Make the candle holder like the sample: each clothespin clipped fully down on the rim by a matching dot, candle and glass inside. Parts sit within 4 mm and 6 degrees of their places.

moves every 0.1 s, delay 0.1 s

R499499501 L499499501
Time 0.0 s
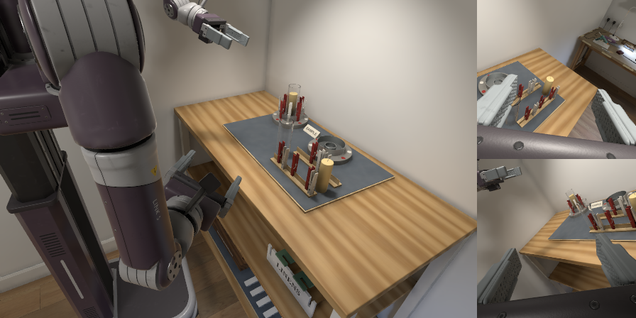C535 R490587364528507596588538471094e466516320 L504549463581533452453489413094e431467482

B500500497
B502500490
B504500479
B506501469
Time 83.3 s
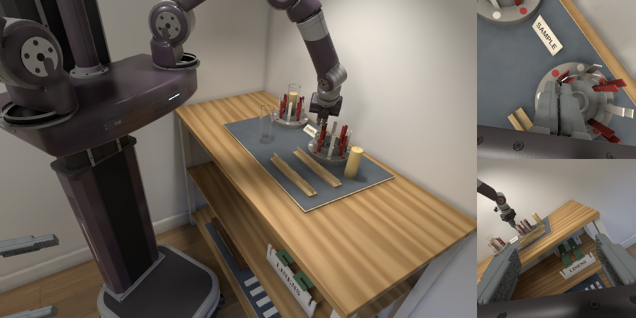C535 R433599314593507536531538413094e384528306 L579619476515586548595500469007e528514449

L499507500
hold
L499501501500499500500
hold
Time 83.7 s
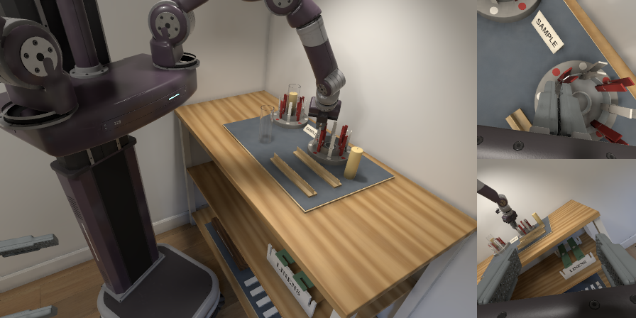C535 R433599314593507536531538413094e384528306 L579622476516586548595500469007e528517449

L500501501500500500500
hold
hold
L500500501
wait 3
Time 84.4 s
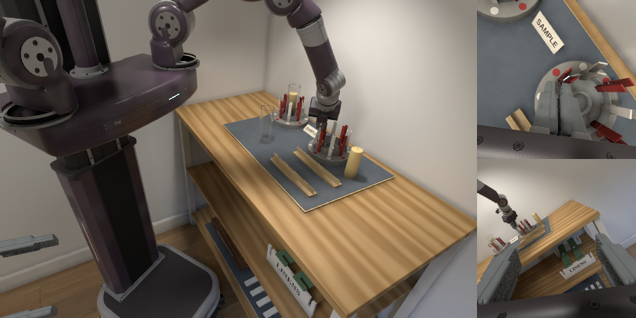C535 R433599314593507536531538413094e384528306 L579622476515586548595500470007e528517449

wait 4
L500500501500500500520
hold
hold
hold
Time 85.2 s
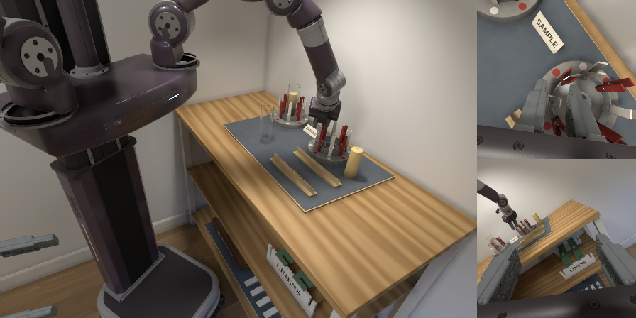C535 R433599314593507536531538413094e384528306 L579622476515586549595500470027e528517449

L499499501
L499492500
L500482498500501500505
L504471490499504500500
L509464480498508501509
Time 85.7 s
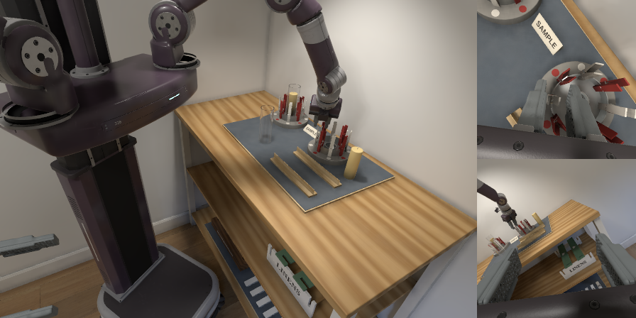C535 R433599314593507536531538413094e384528306 L579619476516586548595500469030e527514449

L514467468498512502500
L518477458498516502507
L521489452497518502500
L522497450497518502506
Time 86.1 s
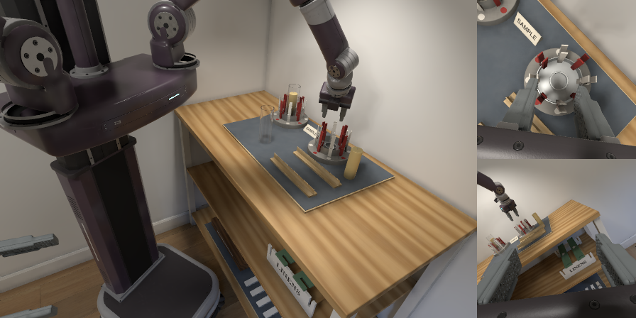C535 R433599314593507536531538413094e384528306 L585606463522588543588501453046e525505443

L522504450497518502500
L521510452497518502500
L515515463497514501500
L509517478498509500500
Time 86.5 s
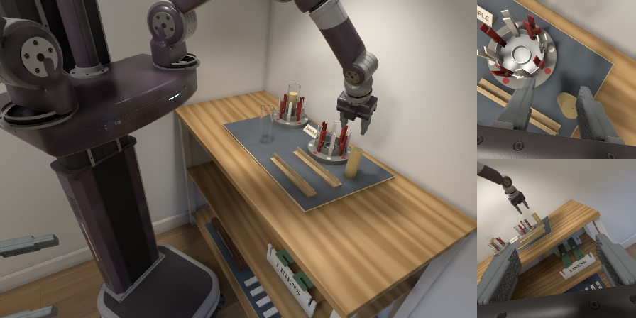C535 R433599314593507536531539413094e384528306 L596607442529590533573501432052e528509435

L504514491498505500500
hold
L500501501
hold
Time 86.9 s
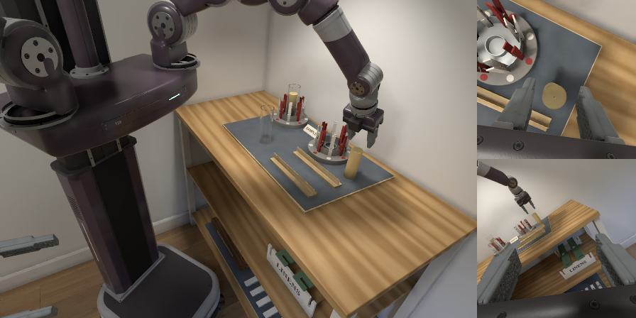C535 R433599314593507536531538413094e384528306 L599612436531591528567500426052e530514433

hold
L500504500
L500512500
L499517500
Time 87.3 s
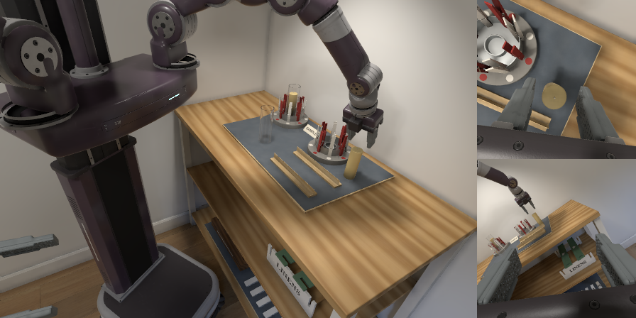C535 R433599314593507536531538413094e384528306 L599613436531591528567500426052e530515433

L500518500
L500516501
L499515501
L499510501
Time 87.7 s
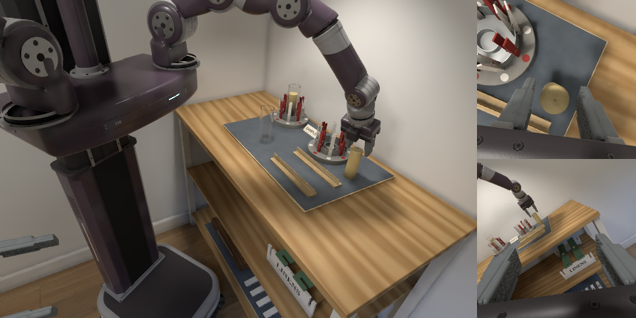C535 R433599314593507536531538413094e384528306 L599621436531591528567500426052e531521432

L499504501
hold
L500499501501500500483
hold
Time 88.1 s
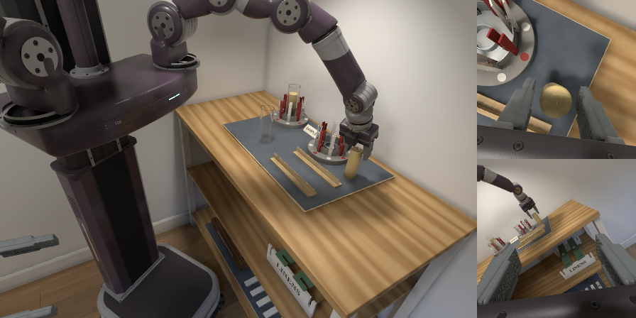C535 R433599314593507536531538413094e384528306 L599624436531591528567500426052e532523432

hold
L499500501
L499500501499500499494
hold
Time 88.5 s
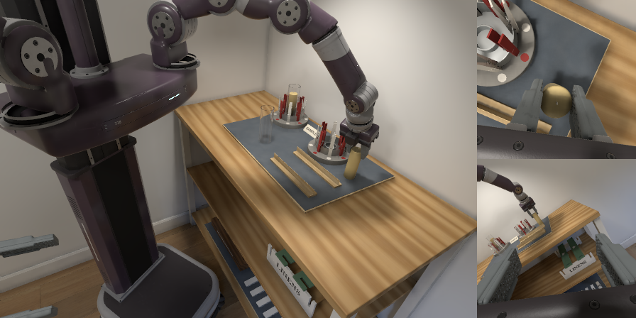C535 R433599314593507536531538413094e384528306 L599624435531591529567501426035e532524432

L500500501500500500500
L500493501500500501490
L500484501500500500500
L500470502
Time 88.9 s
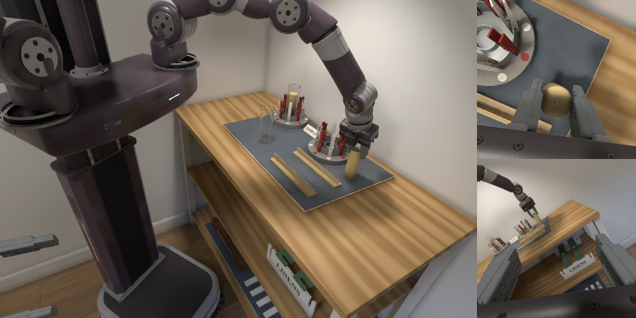C535 R433599314593507536531538413094e384528306 L599623435531591529567500426035e531523432

L498459503
L497452509500499500500
L497452516500497500500
L496459527500496501500
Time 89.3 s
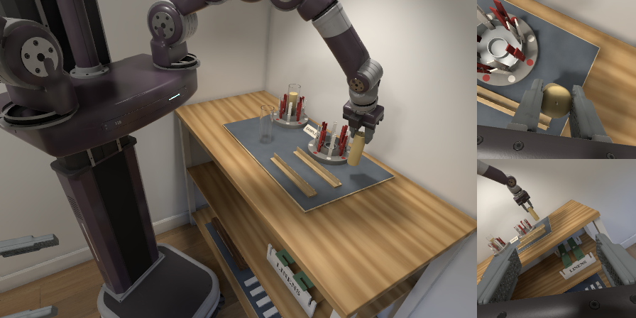C535 R433599314593507536531538413094e384528306 L598607437532590529567500426035e528510433

L494468538500495501500
L493480546500494500500
L492490550500493500500
L492504549500493500500
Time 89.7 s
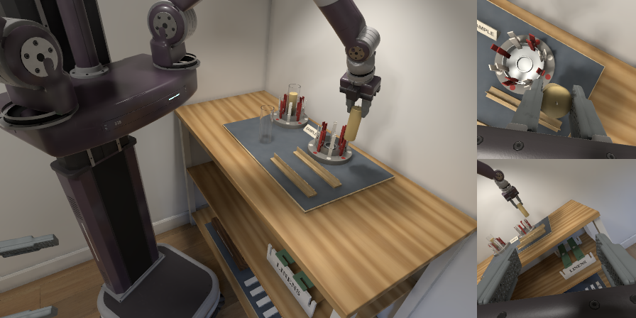C535 R433599314593507536531538413094e384528306 L595594451530591530572500431035e525498441

L492517545500493500500
L494529534501495500500
L496538521501497500500
L498536510
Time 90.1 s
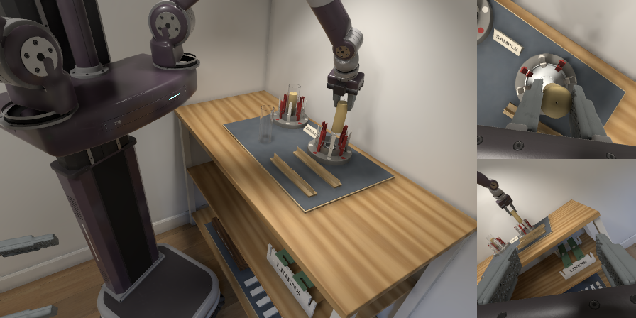C535 R433599314593507536531538413094e384528306 L591600469527591533578500438035e526500450

L499527503
L499515501
hold
L499500501
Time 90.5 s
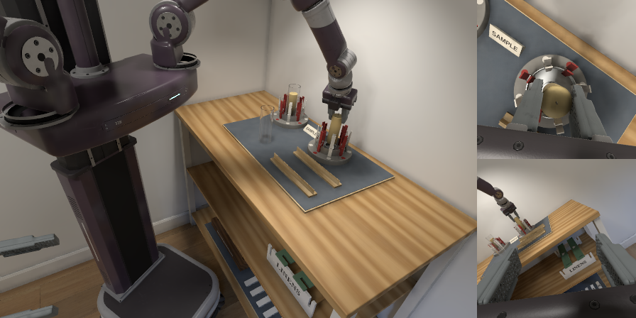C535 R434599314593507536531538413094e384528306 L591613471526590534579500438035e529509452

hold
hold
L500501500
L500503500499500500500
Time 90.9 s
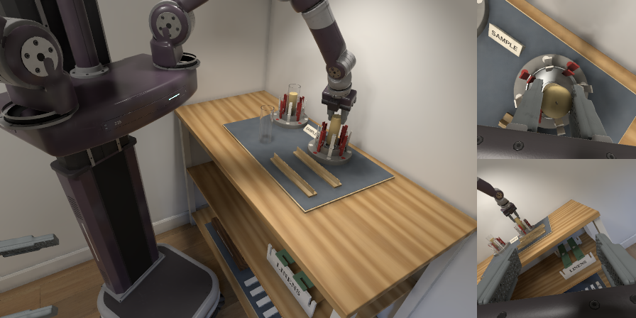C535 R433599314593507536531538413094e384528306 L591613472526590534579500438035e529509452

L499503500
L499503500
L499504501
L499504501
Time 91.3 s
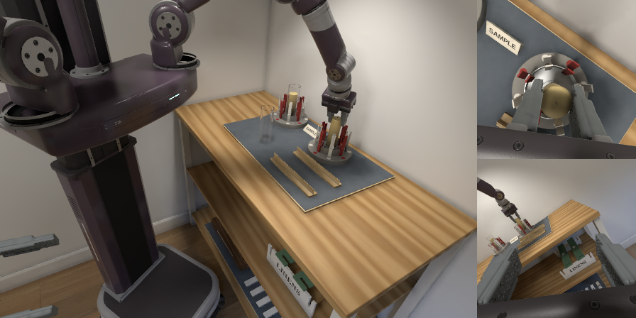C535 R433599314593507536531538413094e384528306 L591615471526591533579500438035e529510452

L499504501
L499504500
L499504500
L499504501
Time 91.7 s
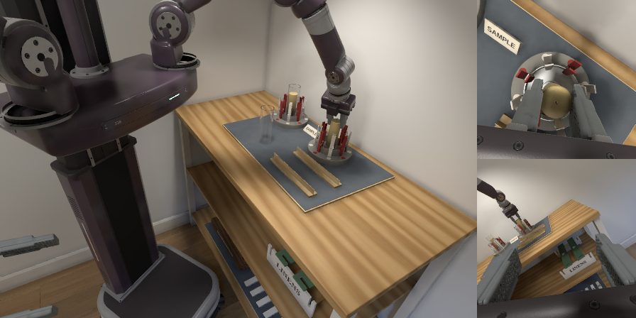C535 R433599314593507536531538413094e384528306 L591617471526591533579500438035e530512452

L500504501
L500503501
L499503500
L499504500
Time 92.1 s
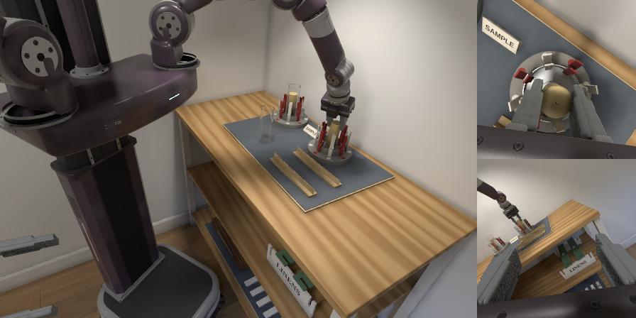C535 R433599314593507536531538413094e384528306 L591619471526591533579500438035e530514452

L499499501
hold
hold
hold
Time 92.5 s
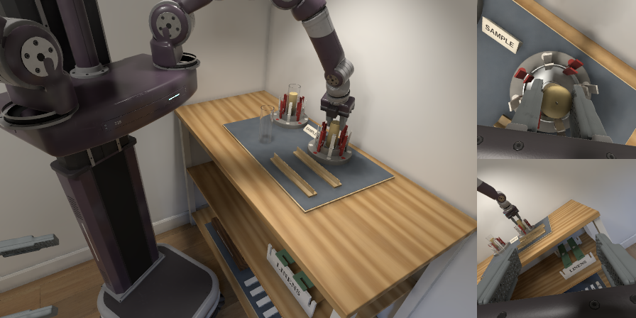C535 R433599314593507536531538413094e384528306 L591619471526591533579500438035e530514452

hold
hold
L499499500500500500511
hold
hold
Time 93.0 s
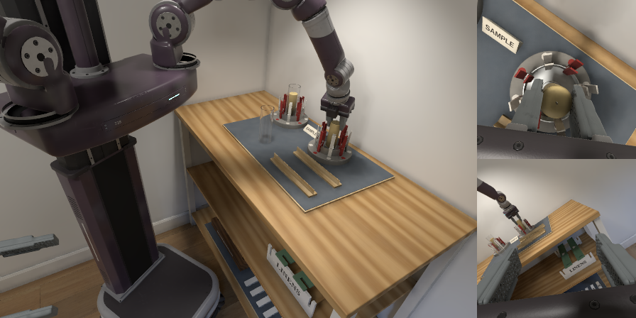C535 R433599314593507536531538413094e384528306 L591619471526591533579500438035e530514452

hold
hold
hold
hold
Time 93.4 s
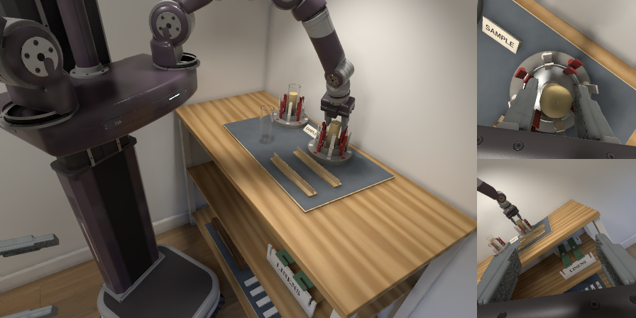C535 R433599314593507536531538413094e384528306 L591619471526591533579500438046e530514451

hold
L500498501
L500490501
L498479502
L492469504500498500500
L484465507500497500505
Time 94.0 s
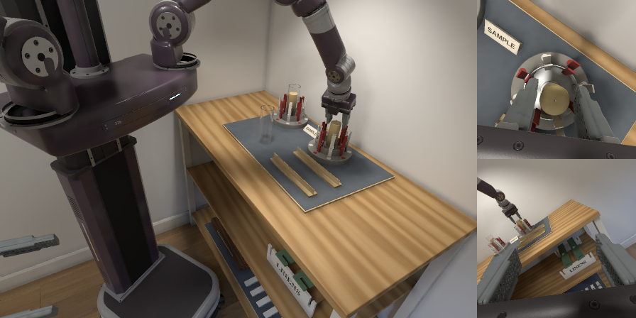C535 R434599314593507536531538413094e384528306 L591614471526591533579500438046e529510452

L471476513501494500500
L458490519501491500509
L451498522501489500500
L450500522501489501504
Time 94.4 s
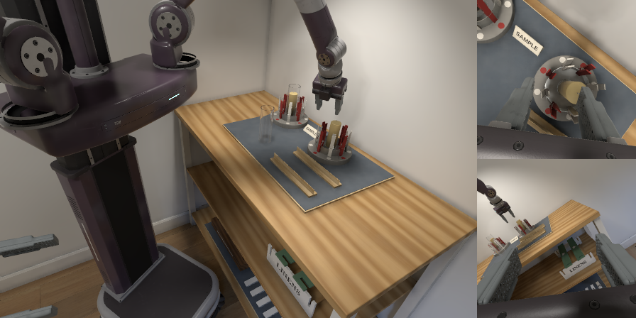C535 R433599314593507536531538413094e384528306 L579604475524590536584499445055e522498453

L450501522501489501500
L450501522501489500504
L450500522501488500500
L450500521501488501504
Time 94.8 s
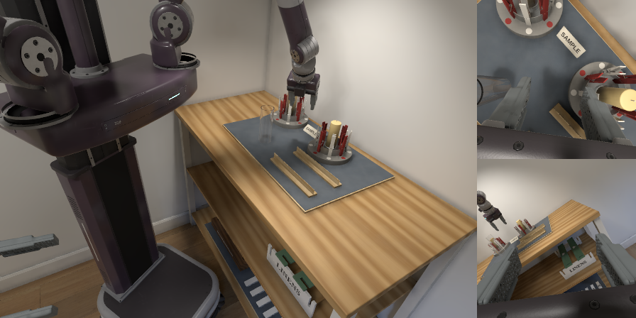C535 R433599314593507536531538413094e384528306 L558604483519590540591499459063e511493456

L452501520501489501500
L456501519501490500500
L465501515501492500500
L475500511501495501500
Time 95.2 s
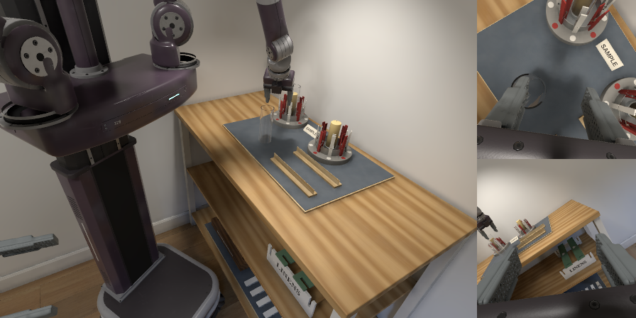C535 R433599314593507536531538413094e384528306 L538604490513589544596499473067e501491459

L487500506501497501500
hold
hold
hold
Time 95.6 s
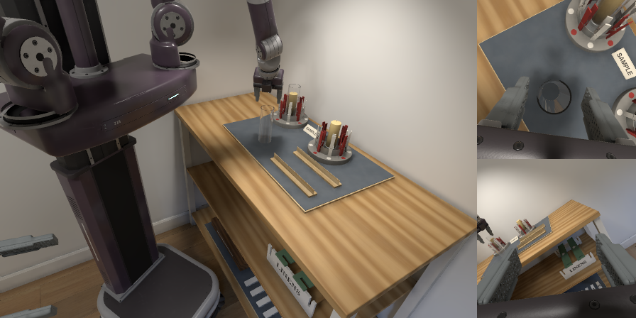C535 R433599314593507536531538413094e384528306 L531604493510589545598500478067e497490460

hold
L500508501
L501517501
L500521501
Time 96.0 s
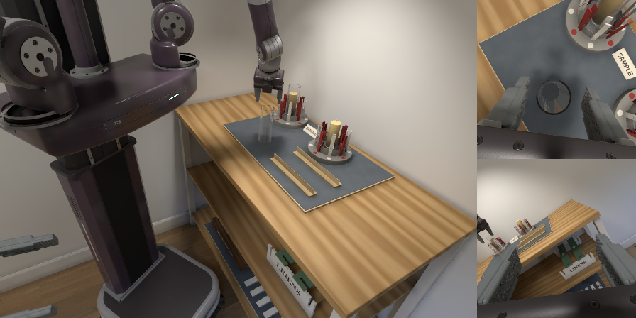C535 R433599314593507536531538413094e384528306 L532605493510589545598500478067e498491460

L500519500
L501517500
L500515500
L500509501
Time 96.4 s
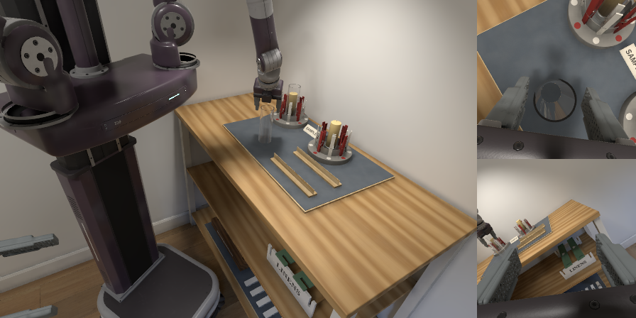C535 R433599314593507536531538413094e384528306 L532614493510589545598501478067e501499461

hold
hold
L500499500500500499483
hold
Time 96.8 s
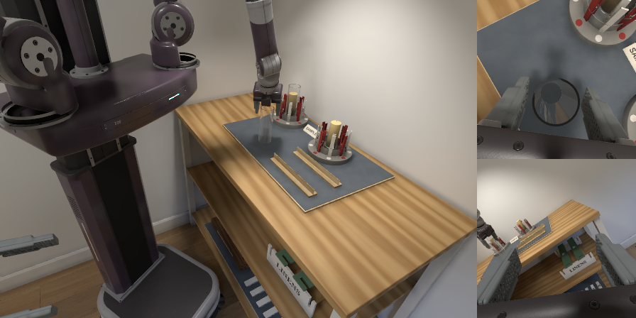C535 R433599314593507536531538413094e384528306 L532616493510589545598500478067e501501461

hold
hold
L500500501500500501494
hold
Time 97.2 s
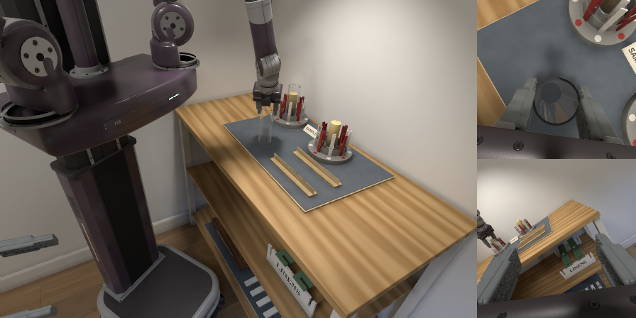C535 R433599314593507536531538413094e384528306 L532616493511588545598500478050e501501460

L500498501
L500489501500500500490
L500476501
L500462501
